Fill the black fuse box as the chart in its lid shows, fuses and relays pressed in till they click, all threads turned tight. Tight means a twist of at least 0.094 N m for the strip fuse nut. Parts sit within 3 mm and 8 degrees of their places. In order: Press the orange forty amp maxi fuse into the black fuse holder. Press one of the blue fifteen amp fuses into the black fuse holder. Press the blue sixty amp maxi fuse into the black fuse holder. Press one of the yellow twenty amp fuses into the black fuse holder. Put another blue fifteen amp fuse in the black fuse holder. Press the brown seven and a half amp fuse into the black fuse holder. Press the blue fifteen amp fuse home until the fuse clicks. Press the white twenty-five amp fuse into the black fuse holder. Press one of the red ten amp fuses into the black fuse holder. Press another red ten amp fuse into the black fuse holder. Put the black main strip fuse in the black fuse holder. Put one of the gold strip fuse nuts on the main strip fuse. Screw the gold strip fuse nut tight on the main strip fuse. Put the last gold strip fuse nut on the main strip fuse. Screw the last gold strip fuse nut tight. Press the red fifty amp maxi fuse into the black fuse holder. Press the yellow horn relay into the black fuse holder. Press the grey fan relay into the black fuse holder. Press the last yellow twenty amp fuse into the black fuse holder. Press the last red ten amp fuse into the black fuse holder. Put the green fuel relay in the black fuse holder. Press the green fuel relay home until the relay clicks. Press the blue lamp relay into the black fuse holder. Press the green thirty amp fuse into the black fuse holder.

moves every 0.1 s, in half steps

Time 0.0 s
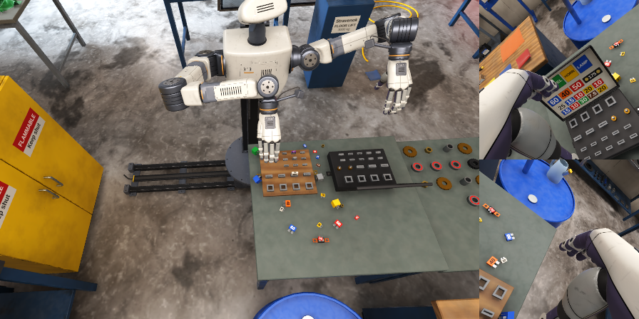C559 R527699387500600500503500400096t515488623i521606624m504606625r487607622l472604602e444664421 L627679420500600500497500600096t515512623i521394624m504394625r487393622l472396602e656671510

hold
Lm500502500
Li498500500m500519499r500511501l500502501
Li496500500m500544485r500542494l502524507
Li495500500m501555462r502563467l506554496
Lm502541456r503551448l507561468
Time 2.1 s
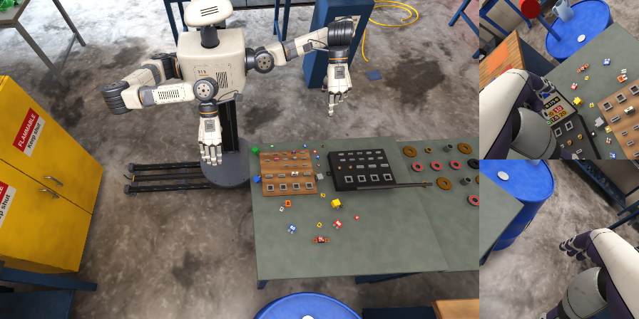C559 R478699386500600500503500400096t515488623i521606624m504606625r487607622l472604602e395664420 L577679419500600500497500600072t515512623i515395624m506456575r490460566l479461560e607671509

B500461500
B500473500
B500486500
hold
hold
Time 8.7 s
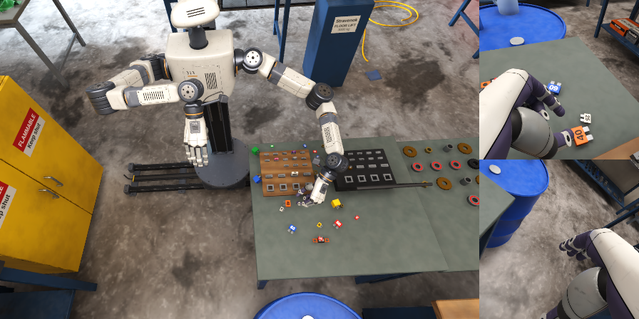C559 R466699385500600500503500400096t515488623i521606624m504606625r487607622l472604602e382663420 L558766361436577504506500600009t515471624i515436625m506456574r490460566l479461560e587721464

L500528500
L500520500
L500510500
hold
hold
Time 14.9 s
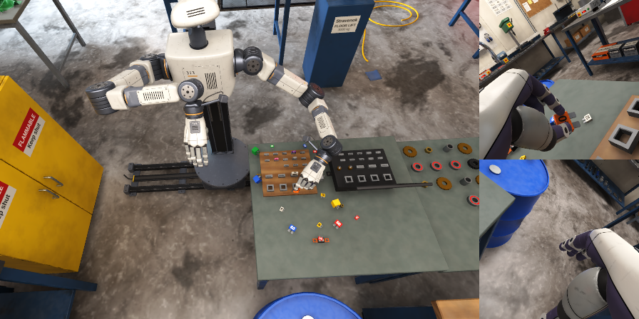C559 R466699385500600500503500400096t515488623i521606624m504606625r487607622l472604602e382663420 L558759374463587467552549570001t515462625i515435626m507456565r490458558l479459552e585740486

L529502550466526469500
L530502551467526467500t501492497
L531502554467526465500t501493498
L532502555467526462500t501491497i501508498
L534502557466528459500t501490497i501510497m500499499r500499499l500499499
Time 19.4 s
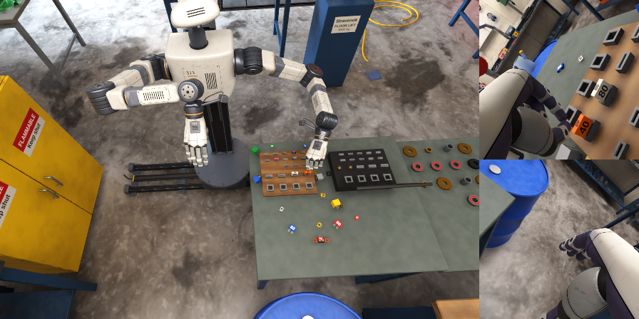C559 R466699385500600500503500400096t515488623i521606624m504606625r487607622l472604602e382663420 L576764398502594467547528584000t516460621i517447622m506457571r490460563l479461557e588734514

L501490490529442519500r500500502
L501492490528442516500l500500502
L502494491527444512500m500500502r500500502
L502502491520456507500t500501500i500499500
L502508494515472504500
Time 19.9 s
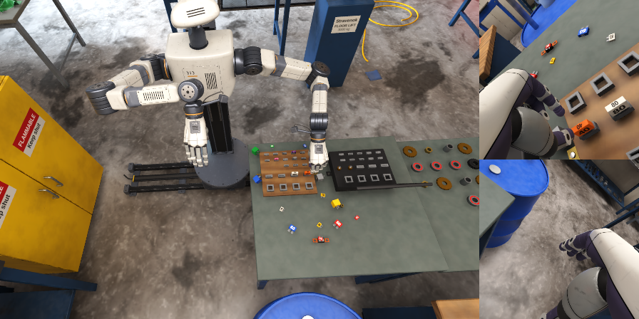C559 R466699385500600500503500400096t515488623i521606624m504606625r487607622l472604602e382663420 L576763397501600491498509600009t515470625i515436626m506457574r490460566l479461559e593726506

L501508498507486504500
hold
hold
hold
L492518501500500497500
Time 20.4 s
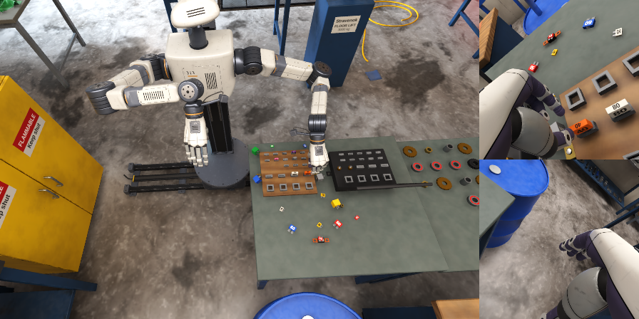C559 R466699385500600500503500400096t515488623i521606624m504606625r487607622l472604602e382663420 L576764396500600494492506599009t515470625i515436626m506457575r490460566l479461559e594725504

L486536501501500496500
L489540501
L494532501
L499520502
hold
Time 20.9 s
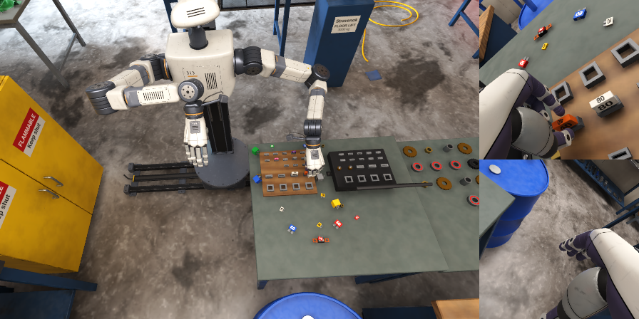C559 R466699385500600500503500400096t515488623i521606624m504606625r487607622l472604602e382663420 L574772397501600495492505600009t515470625i515436626m506457575r490460566l479461559e592728504

L500500500
Lt500494500i501505500
hold
Lt500494500i500506500
Lt500495500i500506500
Lt500495500i500506500
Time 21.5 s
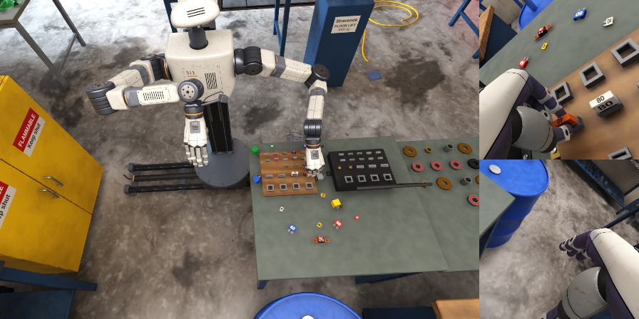C559 R466699385500600500503500400096t515488623i521606624m504606625r487607622l472604602e382663420 L574772397502600495492505600000t515464625i516442626m506457575r490460566l479461559e592728504

Lt500498499i500502499
Lt500493497i501507497m500500499r500500499
Lt501488495i502512495m500500497r500500497l500500498
L500498500t502485495i503514495l501500497
L500490500m500500497r500500497
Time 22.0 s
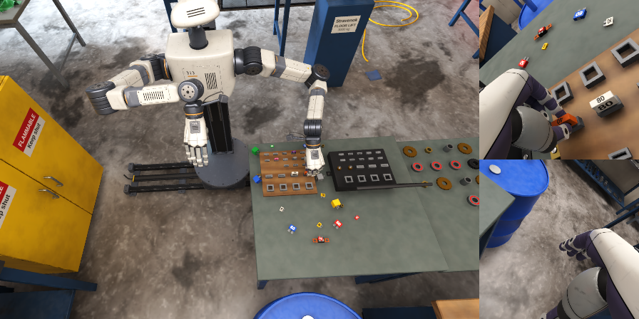C559 R466699385500600500503500400096t515488623i521606624m504606625r487607622l472604602e382663420 L574772397502600495492505600000t515463624i516444625m506456572r490460564l479461558e592728504

L500480500m500500497r500500497l501499497
L500470500i501514494m500500497r500500497
L500464500m500500497r500500497l500500498
L500476500m500500497r500500497l500500498
L500492500501502498500
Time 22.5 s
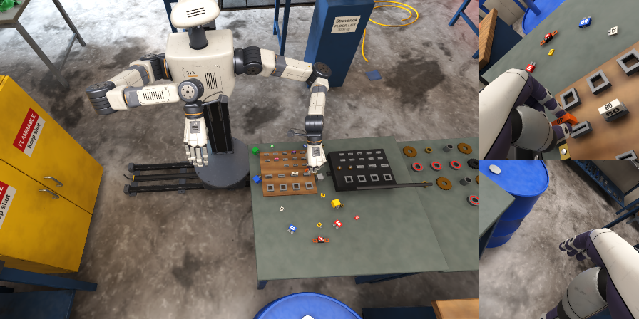C559 R466699385500600500503500400096t515488623i521606624m504606625r487607622l472604602e382663420 L574765397502600495492506600000t515462624i516444625m507456568r491460560l479461554e594725504

Lm500500497r499499497l500499498
L500500500500500500500
Lm500500497
L500500500m500499498r500499499l500499499
Le489530501
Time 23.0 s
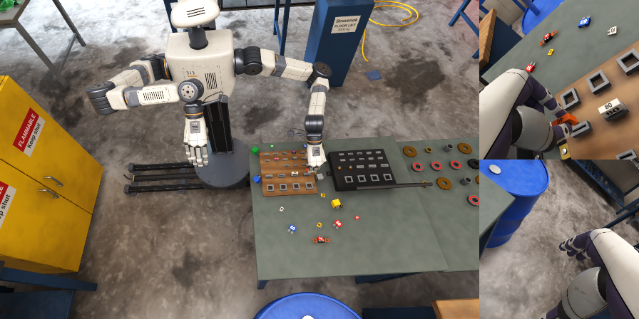C559 R466699385500600500503500400096t515488623i521606624m504606625r487607622l472604602e382663420 L574765397502600495493505600000t515462624i516444625m507456564r490459557l479459552e594725503

Le473564498
Lm500500499r500498499l500499499e462580492
Le458580488
Le453578484
Le449574481
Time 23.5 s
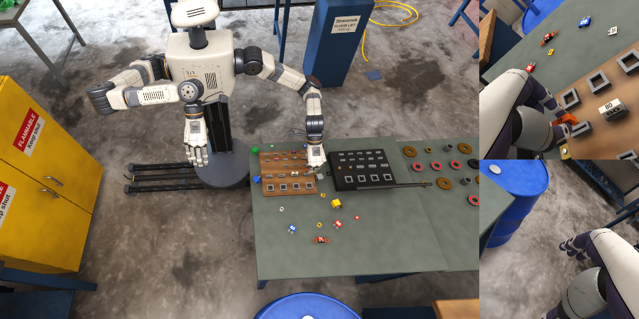C559 R466699385500600500503500400096t515488623i521606624m504606625r487607622l472604602e382663420 L574765397502600495493505600000t515462624i516444625m507455563r490457556l478458550e584744501

Le447568476
Le444564474
Le442558470
Le455540476
hold
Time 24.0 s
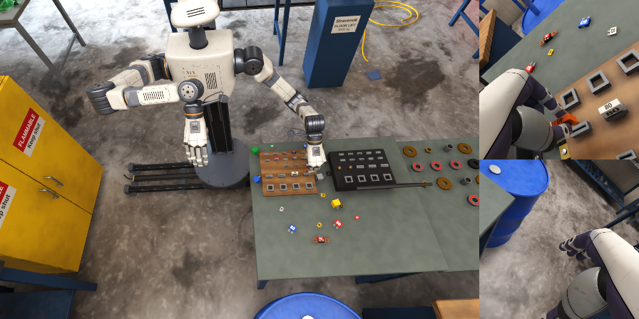C559 R466699385500600500503500400096t515488623i521606624m504606625r487607622l472604602e382663420 L574765397502600495493505600000t515462624i516444625m507455563r490457556l478458550e570760494

hold
L502476501
L507452501
L534432500
L564430501500502500500
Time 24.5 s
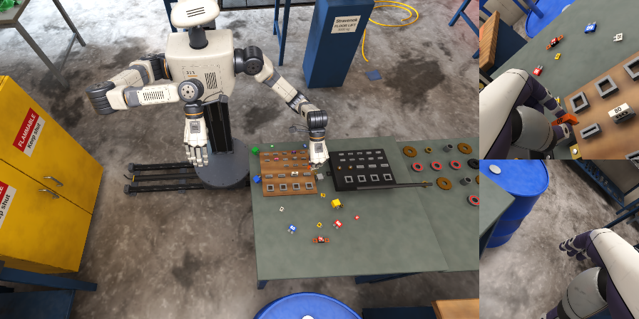C559 R465699385500600500503500400096t515488623i521606624m504606625r487607622l472604602e382663420 L577757397502600495493505600000t515462624i516444625m507455563r490457556l478458550e573756491

L597450502
L620480503499502502500
L627498504
L625500503
L624500504498502499500e524466486
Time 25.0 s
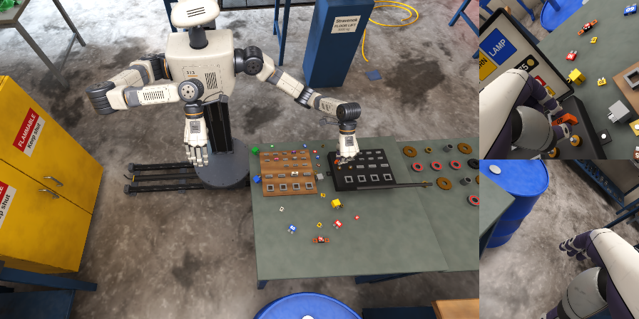C559 R466699385500600500503500400096t515488623i521606624m504606625r487607622l472604602e382663420 L607750398501600494494506600000t515462624i516444625m507455563r490457556l478458550e582746489

L624500504
L625500503
L625502503
L617512504500500500500
L600524502498502499500
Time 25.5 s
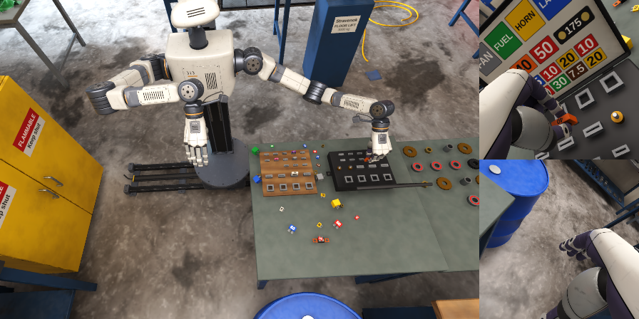C559 R466699385500600500503500400096t515488623i521606624m504606625r487607622l472604602e382663420 L640751400500600494495506600000t515462624i516444625m507455563r490457556l478458550e589732482

L561538501
L521548499
L501534498501500498500
L498512499
L500500500
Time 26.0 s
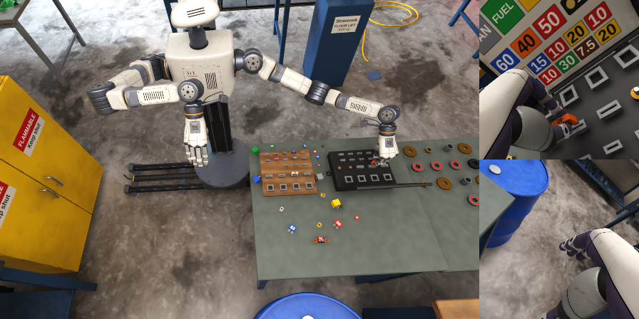C559 R466699385500600500503500400096t515488623i521606624m504606625r487607622l472604602e382663420 L648759400501600493496507600000t515462624i516444625m507455563r490457556l478458550e589729479

hold
L500502500
L498508499496496499500
L497514500492494501500
L499518502494494501500
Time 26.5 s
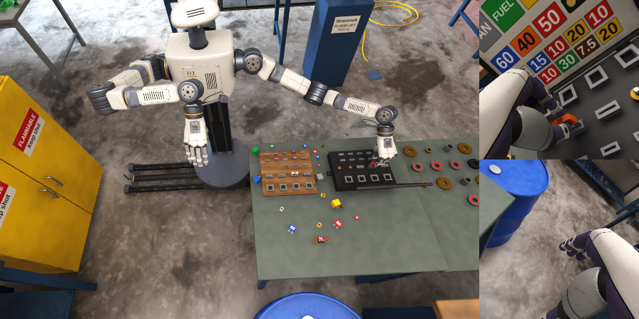C559 R466699385500600500503500400096t515488623i521606624m504606625r487607622l472604602e382663420 L648761400501599490493510599000t515462624i516444625m507455563r490457556l478458550e589732480

L502518501
L500512500
hold
hold
hold
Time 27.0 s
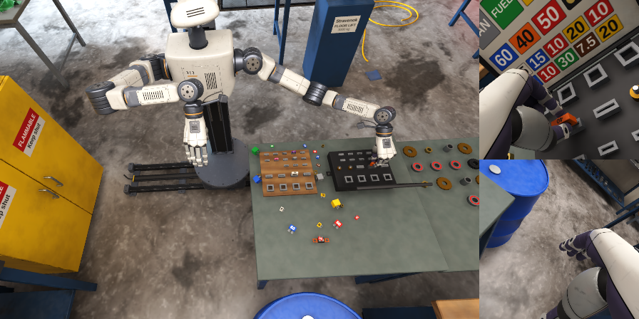C559 R465699385500600500503500400096t515488623i521606624m504606625r487607622l472604602e382663420 L648762400502599489492511599000t515462624i516444625m507455563r490457556l478458550e588733481

Lt502483494i503516494l500500501
L503508500t504475489i505524489m500500501
Lt504473488i505526488
L501508498i505526487
L500512500502502501500m500500499
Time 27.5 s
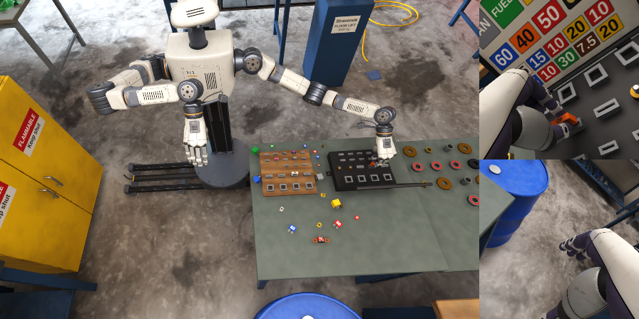C559 R465699385500600500503500400096t515488623i521606624m504606625r487607622l472604602e382663420 L648762400501599490493511599000t515461624i516444625m507455563r490457556l478458551e588733481

L500518500503502503500
L500524500
L501526498
hold
hold
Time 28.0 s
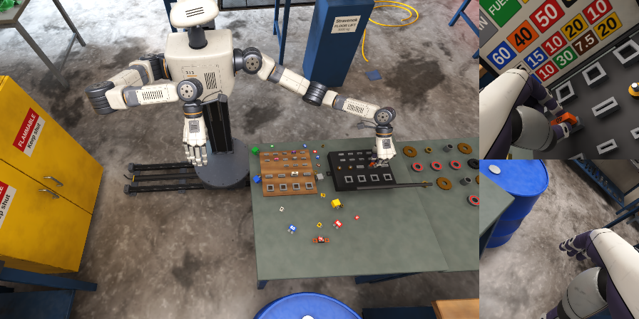C559 R465698386500600500503500400096t515488623i521606624m504606625r487607622l472604602e382663420 L648763401501599490493510599000t515461624i516444625m507455562r490457556l478458551e588733480

hold
L500512500502500501500t503476489i504525488l501500500
L498504499500500500500t502483493i503518493
L498502499t501494498i501506498l500500499
Lt500501500i499499500l499500500
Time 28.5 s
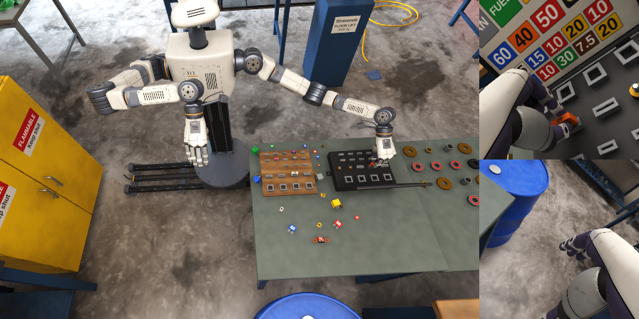C559 R466699385500600500503500400096t515488623i521606624m504606625r487607622l472604602e382663420 L648763400501599489493511599000t516462624i517443626m507455562r490457556l478458551e588733481

Lt500503500i499497500
Lt500505500i499496500
Lt500508500i499493499m500501505r500502504l500500503
Lm500501504r500501503l501501504
Li499497500m500501507r500502507l502502506
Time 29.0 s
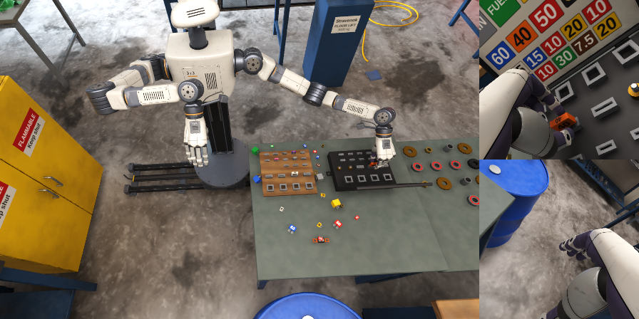C559 R466699385500600500503500400096t515488623i521606624m504606625r487607622l472604602e382663420 L648764400501599490493510599009t515471624i515435625m507456566r490458559l478459554e588733481

L500496500t500501500r500500504l501501503
L501480498r500500504
L501464498500496500500m499500502r500500502l500500502
L500468500502478501500m499500502r500500502
L499482502502460504500t500496500i501505500m500500504r500501503l501501503
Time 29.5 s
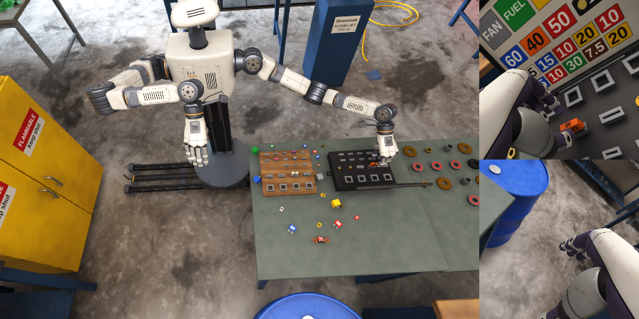C559 R466699385500600500503500400096t515488623i521606624m504606625r487607622l472604602e382663420 L648758400501600490482510598009t515471624i515435626m506457571r490459564l478460558e589732482

L500490500503444505500r500501502
L501494498503438505500i501506500m500499502
L501494498503434505500t499497500i500505500
L498494499503432505500t500497500i500503500
L498494499503432505500t500497501
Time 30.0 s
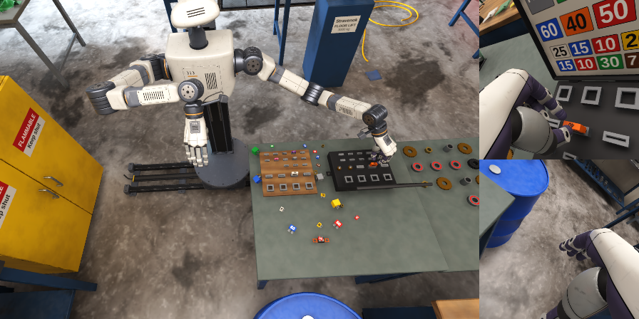C559 R466699385500600500503500400096t515488623i521606624m504606625r487607622l472604602e382663420 L648756400501600494431505572001t515465624i516443626m506456574r490460566l479461560e587737485

L500494497505432504500t500499500i500504499
L501494498505432504500t500494498i501508497m500500498r500500498l500500498
L501494498503432503500t500499500i500499500m500500501r499500500l500501500
L501494498504434501500m500500501
L498496499504436501500r500500501l500500501
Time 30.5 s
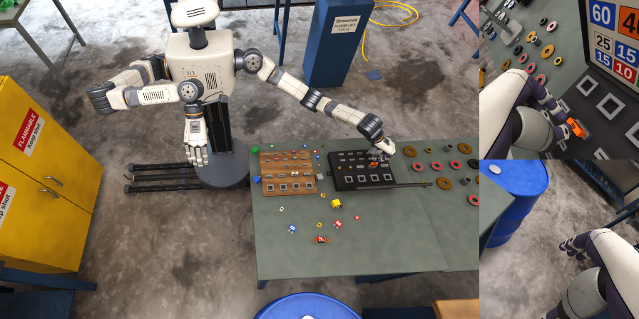C559 R466699385500600500503500400096t515488623i521606624m504606625r487607622l472604602e382663420 L648754400501600498402501518000t515463624i516444625m506456574r490460566l479461560e585736475

L500500500504450501500
L500508500504468501500
L500506500502484501500
L500504500500494500500
hold
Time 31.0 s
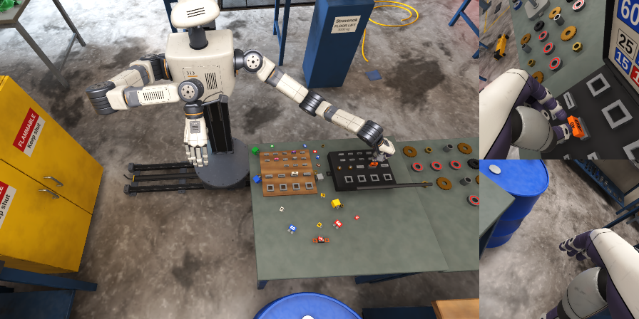C559 R466699385500600500503500400096t515488623i521606624m504606625r487607622l472604602e382663420 L648755400500600500400500497000t515464625i516443625m506456575r490460566l479461560e583735468

hold
L501512498500502500500
L501526498502502501500
L501532498503502503500
L500530497
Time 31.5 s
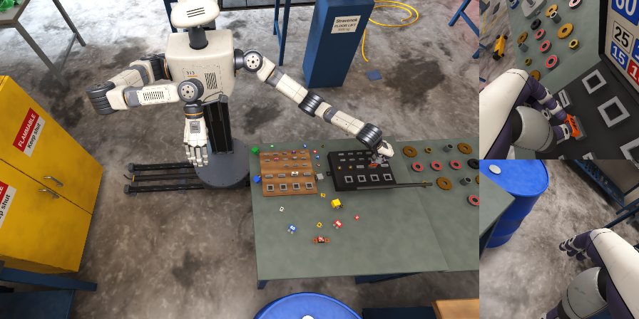C559 R465699385500600500503500400096t515488623i521606624m504606625r487607622l472604602e382663420 L649759400500600500400500498000t515463625i516443625m506456575r490460566l479461560e582736467

L498530499503500503500
L500542500505500504500
L500550497506500505500
L500552497506500505500
hold
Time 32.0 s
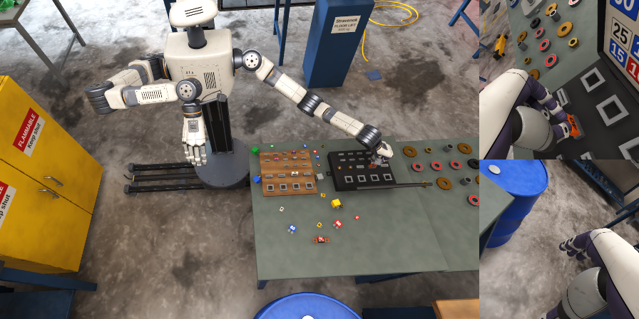C559 R464698386501600500503500400096t515488623i521606624m504606625r487607622l472604602e382663420 L648760400500600501400500498000t516461624i516445625m506456575r490460566l479461560e582735466

hold
Lt499504501
Li499496502
Lt499505501
Lt499506501i499495502
L500550497t499506502i499493502
Lt498506502
Li498491502
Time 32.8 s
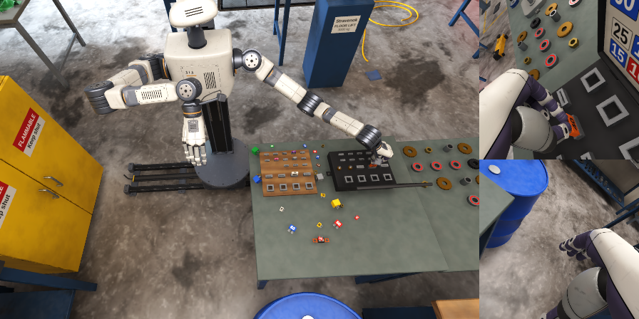C559 R464698386501600500503500400096t515488623i521606624m504606625r487607622l472604602e382663420 L648760400500600501400500498000t515461624i517447625m506456575r490460566l479461560e581735466

Lt498507502i498491502
L500542500i498490503
L500520500502502501500t498508503i498490503
L500498500498502499500t498509503i498489503
L502474501498500499500t499508502
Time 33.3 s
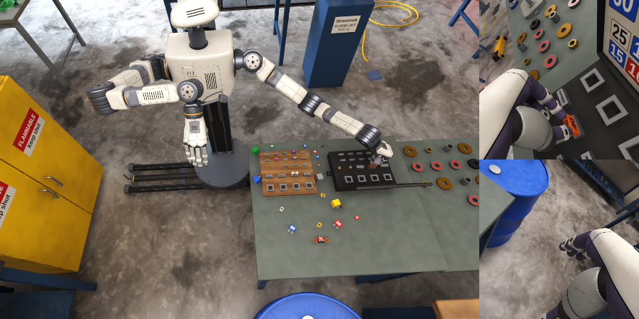C559 R466699385500600500503500400096t515488623i521606624m504606625r487607622l472604602e382663420 L648760400500600500400500498005t514467626i515438627m506456575r490460566l479461560e582736468

L502462501t500502500
L499468502t501496499i500504499
Lt501495498i501507498
hold
hold
